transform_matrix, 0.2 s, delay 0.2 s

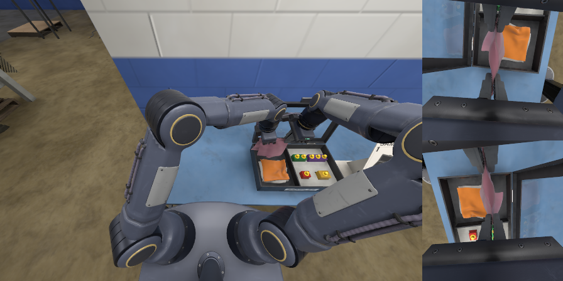R 410 -337 238, 11 8 -99, 99 0 11, 3. L 408 -241 230, 11 -24 -97, -99 0 -11, 4. Base. Head 0 54. Camera 45 -2 743, 58 0 -81, 0 -100 0
right matrix: -0.011 0.994 0.110 0.410 0.997 0.002 0.075 -0.337 0.075 0.110 -0.991 0.238; gripper: 0.003
left matrix: -0.027 -0.994 0.107 0.408 -0.972 0.001 -0.236 -0.241 0.235 -0.110 -0.966 0.230; gripper: 0.004
base: 0.000 0.000 0.000
head: 0.000 0.949

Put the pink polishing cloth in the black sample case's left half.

right matrix: -0.024 0.985 0.170 0.414 0.989 -0.001 0.147 -0.364 0.145 0.171 -0.975 0.229; gripper: 0.000
left matrix: -0.033 -0.985 0.168 0.413 -0.986 0.004 -0.167 -0.268 0.164 -0.172 -0.971 0.228; gripper: 0.007
head: -0.002 0.948
